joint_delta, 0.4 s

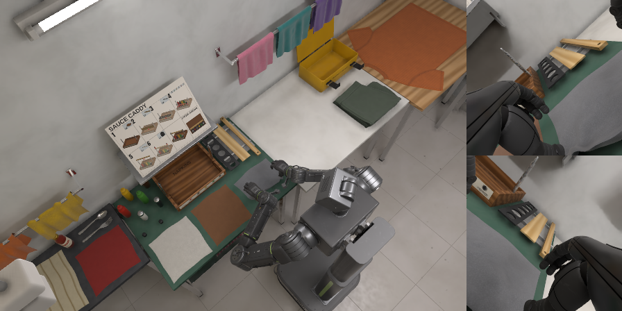R joints 17 23 -48 121 -12 -81 52, 473 -67 112, 26 1 -96, 96 1 26, 44, tips 12 11 104, 17 68 105, 3 68 105, -11 68 102, -23 69 92. L joints 30 38 -63 122 -4 -79 70, 476 98 104, 26 -1 -97, -97 1 -26, 44, tips 12 -11 104, 18 -67 105, 4 -68 105, -10 -68 102, -23 -70 92. Torso joints 781. Base. Camera -124 503 1821, 43 -23 -87, -63 -77 -10

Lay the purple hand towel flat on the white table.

R355188789482437499100500t500500500i500500500r500500500l500500500 L768525331448801481571501t500500500i500500500r500500500l500500500 B500500500
